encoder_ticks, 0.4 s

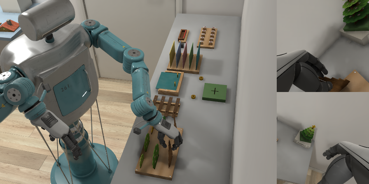R joints 104 63 -57 107 78 -98 39, 496 -334 391, 0 0 -100, 100 0 0, 96, tips 15 -12 123, 21 106 124, 4 106 125. L joints 90 -4 -85 48 44 -78 77, 662 11 136, -1 0 -100, -94 -35 1, 20, tips 16 -29 124, 21 -64 125, 4 -64 125. Torso joints 288. Base. Camera 1097 -653 1133, -49 57 -66, 80 59 -8
3229,2769,1400,3262,2940,932,2487,96,15,-12,123,21,106,124,4,106,125,3067,2002,1078,2595,2554,1158,2919,20,16,-29,124,21,-64,125,4,-64,125,288,0,0,2048

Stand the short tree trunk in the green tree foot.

3229,2769,1400,3262,2940,932,2487,96,15,-12,123,21,106,124,4,106,125,3041,1994,1071,2577,2536,1183,2926,20,15,-30,123,21,-64,125,4,-64,125,288,0,0,2048
